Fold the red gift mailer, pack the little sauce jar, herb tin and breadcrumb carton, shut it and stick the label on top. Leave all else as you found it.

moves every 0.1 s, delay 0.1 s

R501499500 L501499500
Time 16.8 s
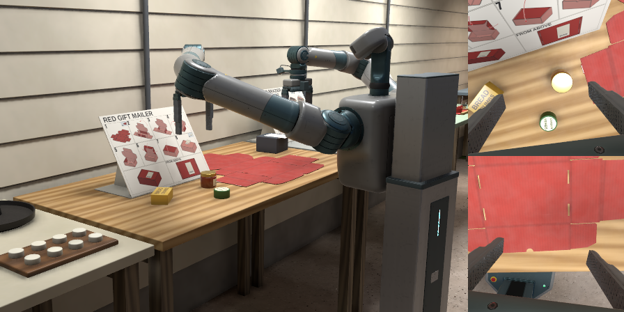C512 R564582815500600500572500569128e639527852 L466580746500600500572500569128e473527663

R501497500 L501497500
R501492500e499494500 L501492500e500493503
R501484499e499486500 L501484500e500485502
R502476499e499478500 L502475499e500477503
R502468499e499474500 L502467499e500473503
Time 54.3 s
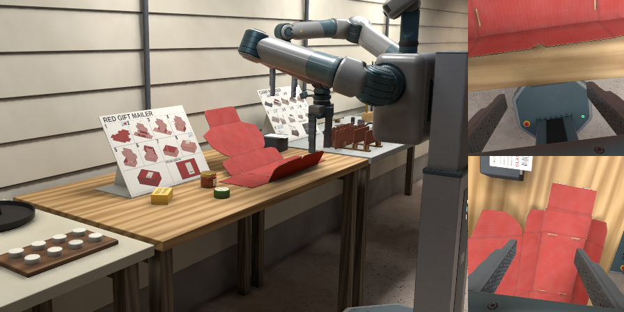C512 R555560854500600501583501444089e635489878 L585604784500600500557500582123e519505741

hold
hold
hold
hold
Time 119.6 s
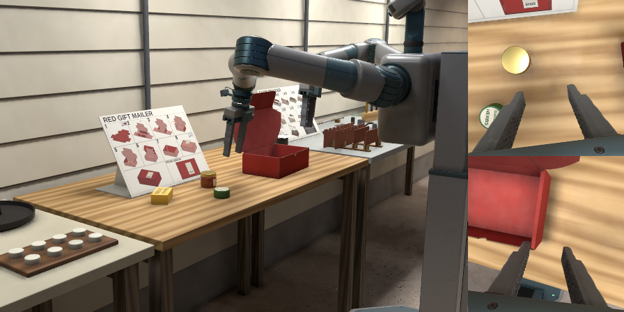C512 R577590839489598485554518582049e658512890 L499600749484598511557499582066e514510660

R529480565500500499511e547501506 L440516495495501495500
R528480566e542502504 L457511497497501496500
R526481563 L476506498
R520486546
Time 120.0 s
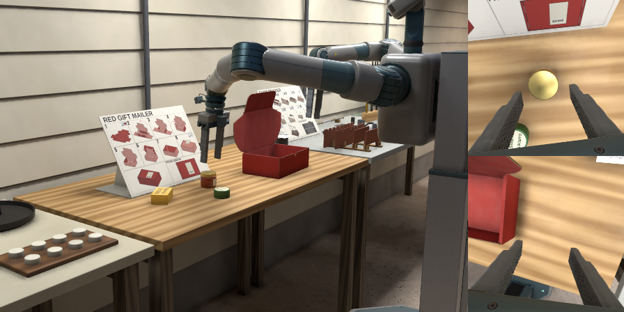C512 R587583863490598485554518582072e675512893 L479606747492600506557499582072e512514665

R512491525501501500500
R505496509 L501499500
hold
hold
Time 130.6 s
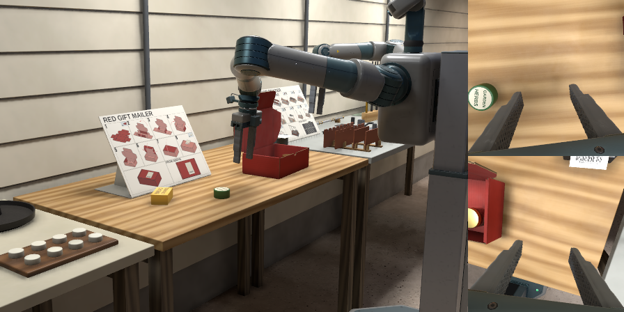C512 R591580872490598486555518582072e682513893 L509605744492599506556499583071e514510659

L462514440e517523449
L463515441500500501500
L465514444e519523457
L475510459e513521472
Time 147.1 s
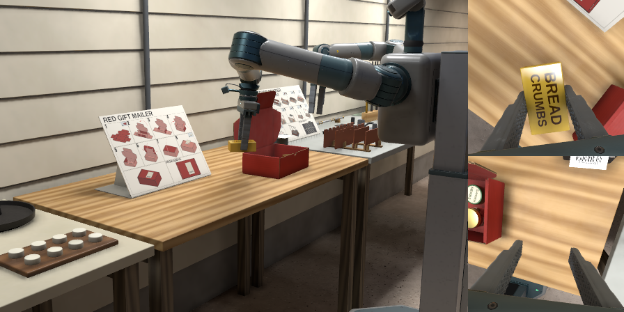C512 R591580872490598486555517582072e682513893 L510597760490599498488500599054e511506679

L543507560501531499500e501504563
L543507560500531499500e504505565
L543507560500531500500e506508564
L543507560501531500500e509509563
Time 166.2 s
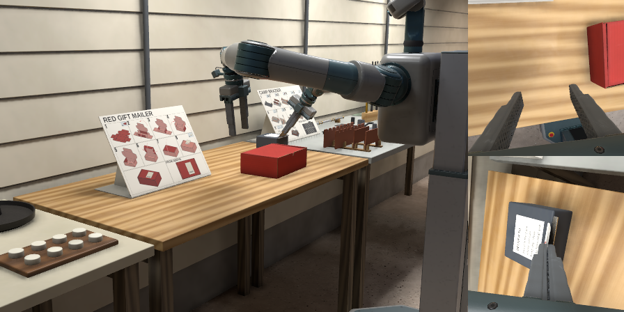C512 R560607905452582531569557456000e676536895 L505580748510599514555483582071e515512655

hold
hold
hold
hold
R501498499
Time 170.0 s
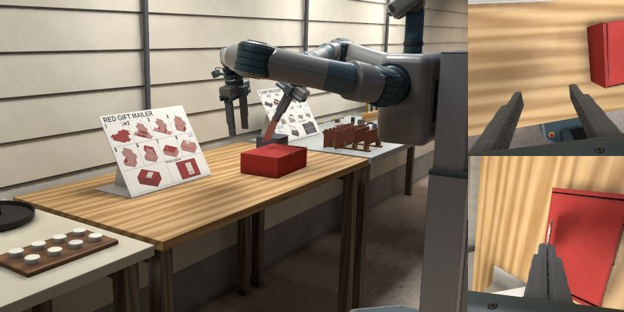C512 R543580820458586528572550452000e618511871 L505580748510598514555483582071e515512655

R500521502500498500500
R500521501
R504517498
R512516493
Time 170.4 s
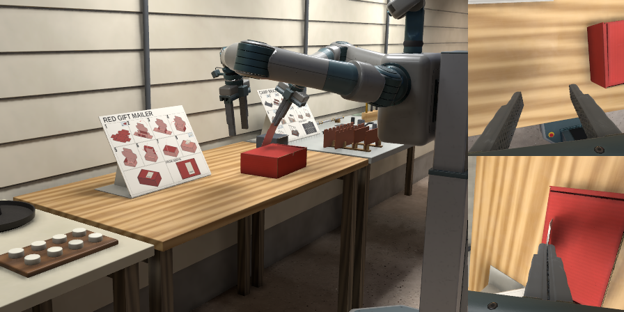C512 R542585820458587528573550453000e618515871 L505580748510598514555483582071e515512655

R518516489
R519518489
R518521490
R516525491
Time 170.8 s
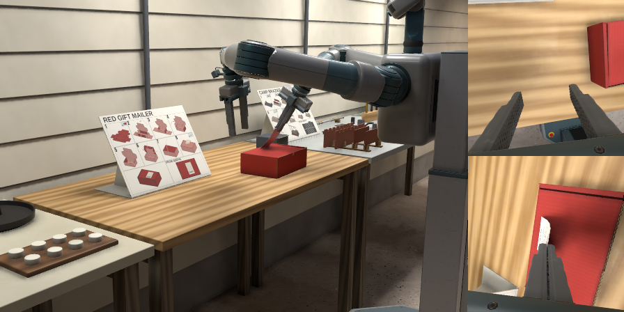C512 R546591818458586528573550454000e617519872 L505580748510598514555483582071e515512655

R513526492e494516497
R511525493
R509523495
R507520497
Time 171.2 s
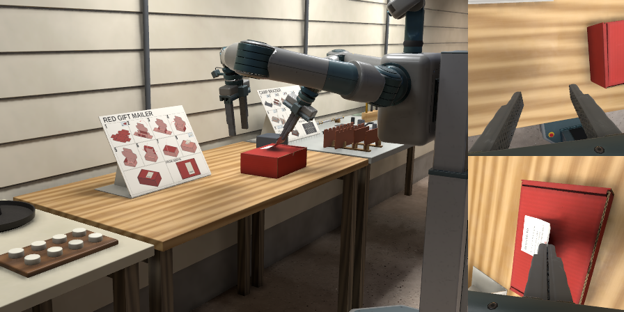C512 R550599815458586528573550454000e615524871 L505580748510598514555483582071e515512655

R504514499497500496500
R502507500493500490500
R500500501489500483518
R500497502487500480500
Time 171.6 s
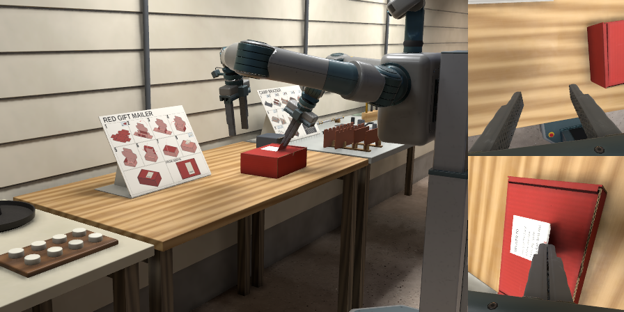C512 R552604814461589525575547452000e615527871 L505580748510598514555483582071e515512655

R500497501485500479529
R499495501485500479500
R495496503487500481525
R489499508489500485500
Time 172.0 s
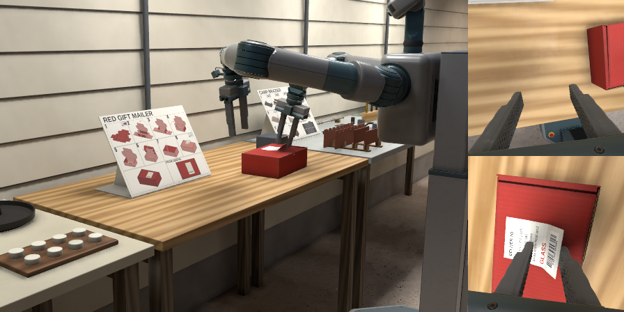C512 R551604815483598512582521447039e616526872 L505580748510598514555483582071e515512655

R486506510493500490500
R486514510
R491520507499500498500
R496521503
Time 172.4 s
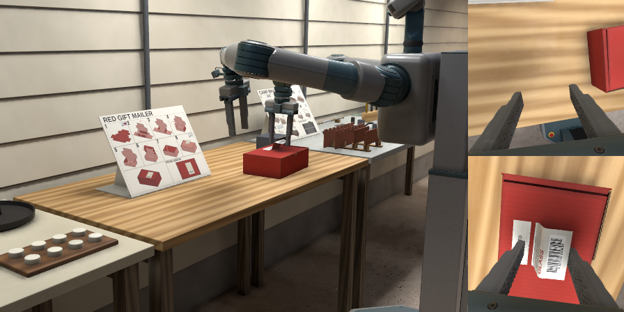C512 R547604817497600502584504446065e614529870 L505580748510598514555483582071e515512655

R499517501
hold
R502502500
R502492501
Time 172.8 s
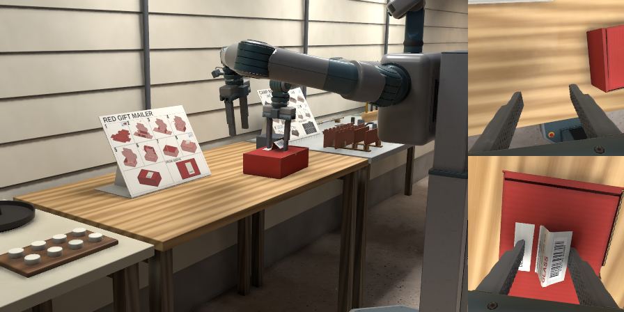C512 R545610818497600502584503446064e613532870 L506580748510598514555483582071e515512655

R502487500500500499460
R502487500500500500460
R502491500500500500460
R503497499500500500490
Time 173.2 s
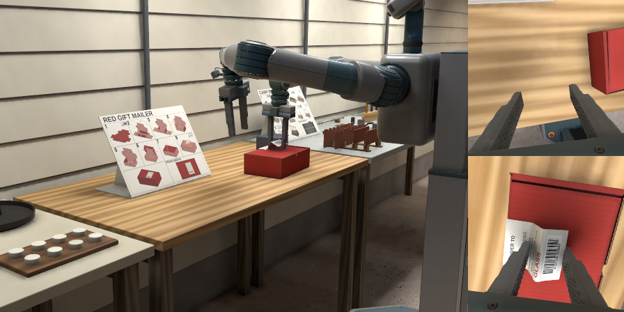C512 R545607818498600502584503446034e613530870 L505580748510598514555483582071e515512655

R501498500500500500490
R501499500500500500490
hold
hold
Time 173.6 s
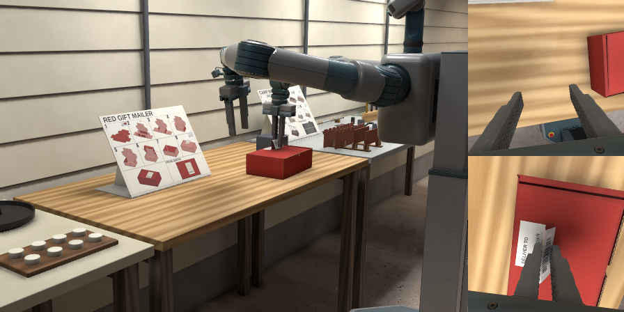C512 R545607818498600502584503446014e613530870 L505580748510598514555483582071e515512655

R502500500
R501503501
R501508501
R501513500
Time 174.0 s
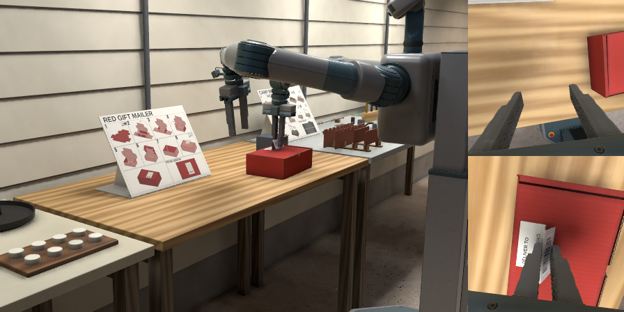C512 R546607818498600502584503446014e613530870 L505580748510598514555483582071e515512655

R502515500
hold
hold
hold
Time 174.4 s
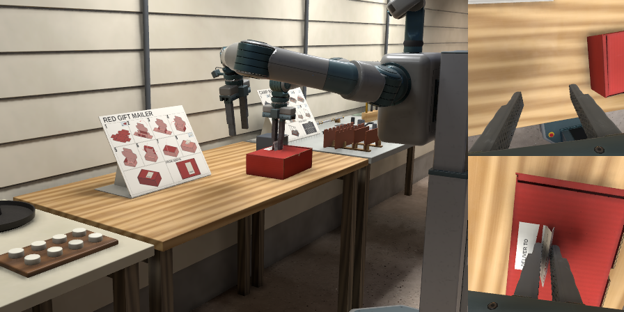C512 R545610818498600502584503446013e613532870 L505580748510598514555483582071e515512655

hold
R503486501499500499503e502490501
R507468503500500499522
R518455510500500500500
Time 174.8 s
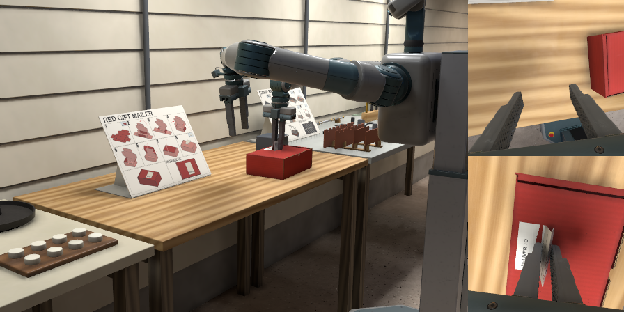C512 R546609818497600502584503446017e613531870 L505580748510598514555483582071e515512655

R532453516500500500523
R544461523
R551469527500500500523
R553474528
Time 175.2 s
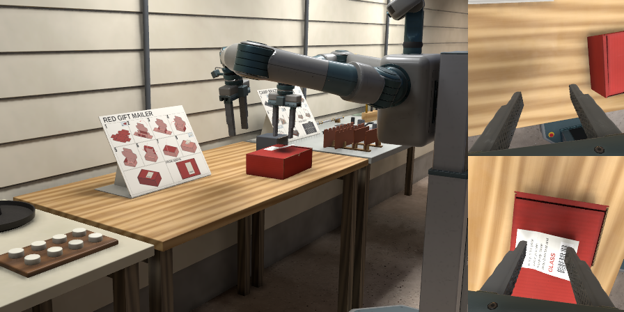C512 R551597821497600502584503446059e621523875 L505580748510598514555483582071e515513655

R554476529500500499522
R554476528e552487524
R555476528500500499523e555486522
R555475529
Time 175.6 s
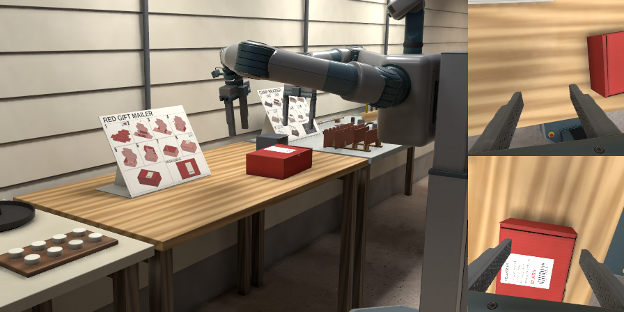C512 R569588832497600502584503446105e637519884 L505580748510598514555483582071e515513655

R552477527
R538483520
hold
hold
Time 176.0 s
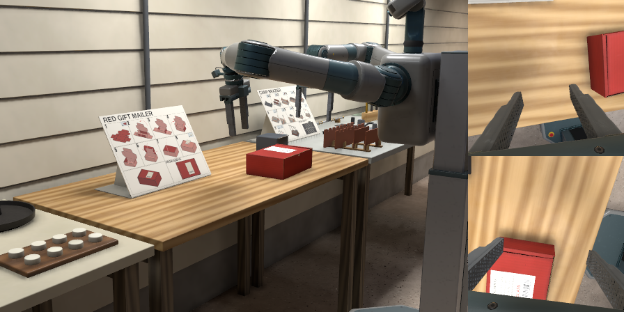C512 R585581840497600502584504446128e655515890 L506580748510598514555483582071e515512655

hold
hold
hold
R487508484500500500469
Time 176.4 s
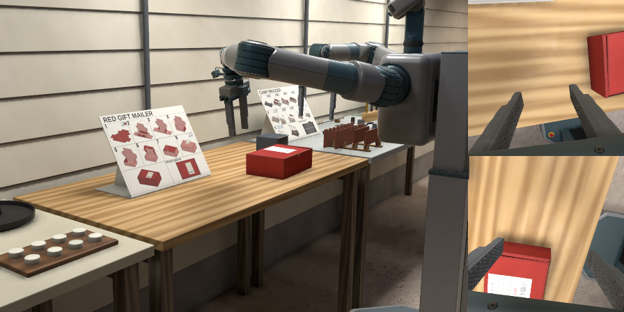C512 R587580841498600502584503446128e657515891 L505580748510598514555483582071e515512655

R472518469500500500460
R458527455500500500460
R452530450500501500460e431511475
R452530449500501501460
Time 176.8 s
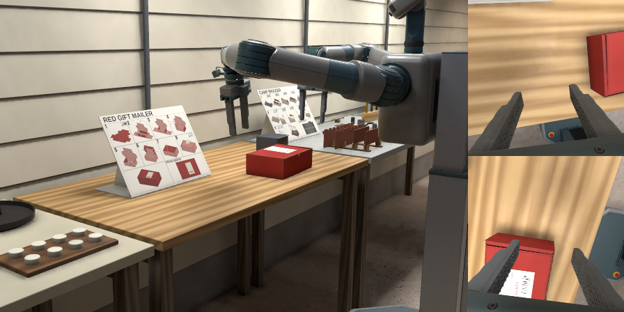C512 R582583836498600502584503446080e646517888 L506580748510599514555483582071e515512655

R453529449500501501460
R456531452
R460533457
R471535471
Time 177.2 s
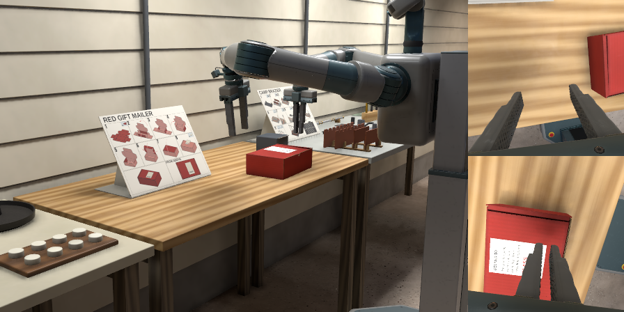C512 R565594818498600502584503445011e625521878 L505580748510599514555483582071e515512655

R483535484
R493530495
R499523499499500501503
R501518500
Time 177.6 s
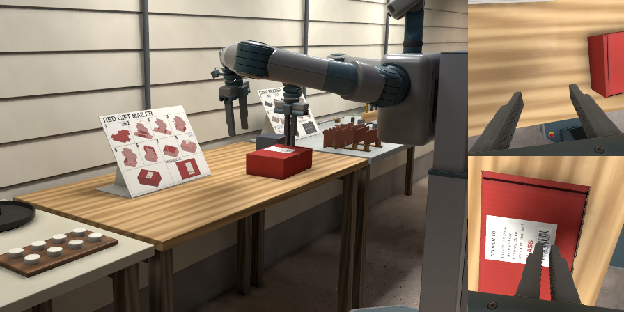C512 R557606810498600502584503445011e615528871 L505580748510598514555483582071e515512655

R501516500500500501496
R501511500500500500500
hold
hold
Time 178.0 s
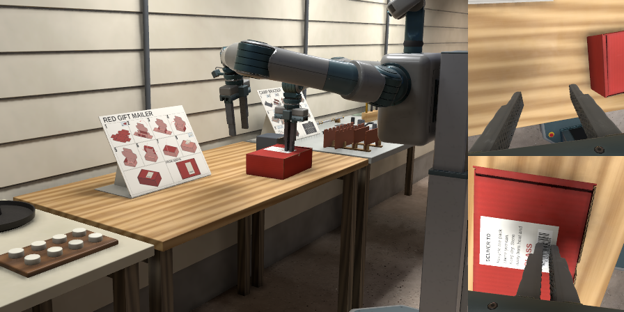C512 R557610810497600502584503445010e615531872 L506580748510598514555483582071e515512655

hold
hold
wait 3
R503484502500500500503e502488501
R507463505500500500530e507476504
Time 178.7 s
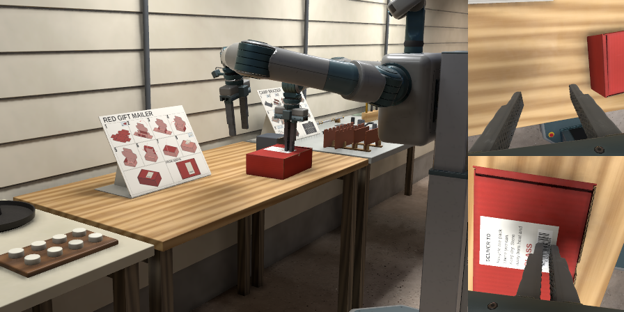C512 R557610810498600502584503445010e615531872 L506580748510598514555483582071e515512655

R519449515e522467514
R534449525500500500529e537468523
R547458535
R553465540500500500530
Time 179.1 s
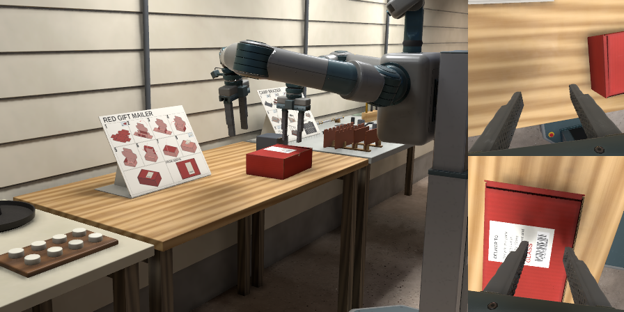C512 R561598814497600502583503445069e620523875 L505580748510598514555483582071e515512655

R554469542
R554470542500500500530
R555470542500500499500
R552471540
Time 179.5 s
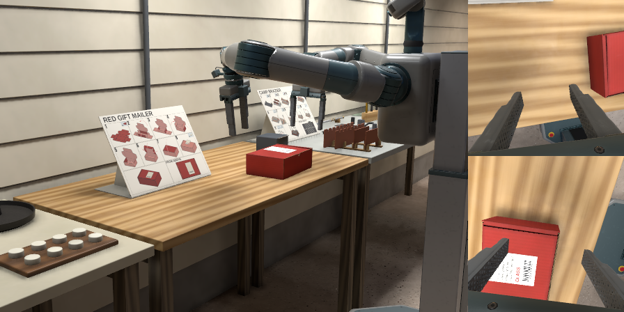C512 R577587827497600502583504445127e640518885 L505580748510598514555483582071e515512655

R539479529e548492513
hold
R509496506
hold
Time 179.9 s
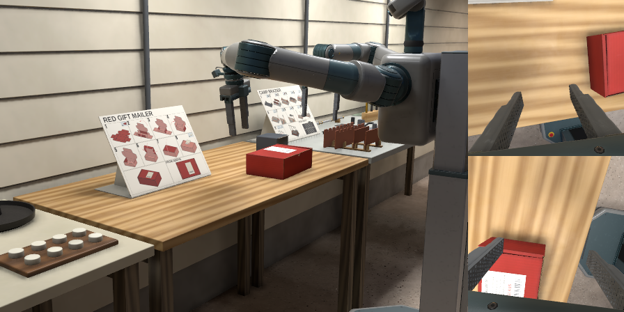C512 R591580838497600501583503445128e658515891 L506580748510599514555483582071e515512655

hold
hold
hold
hold
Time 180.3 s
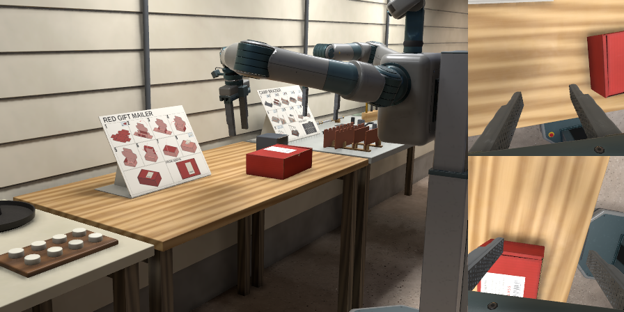C512 R591580838498600502583503445128e658515891 L505580748510598514555483582071e515512655

R502499500
hold
hold
hold
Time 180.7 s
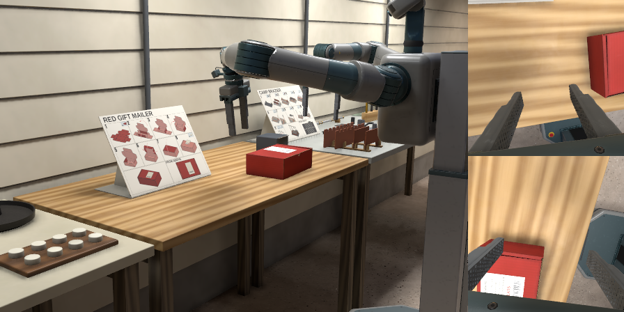C512 R591580838498600502583503445128e658514891 L505580748510598514555483582071e515512655

hold
R501500500
hold
hold
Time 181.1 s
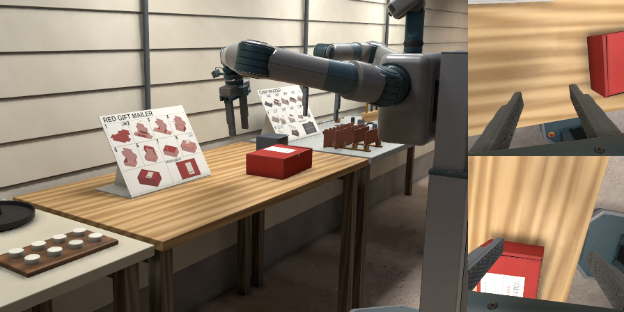C512 R591580838498600502583503445128e658514891 L505580748510599514555483582071e515512655

done
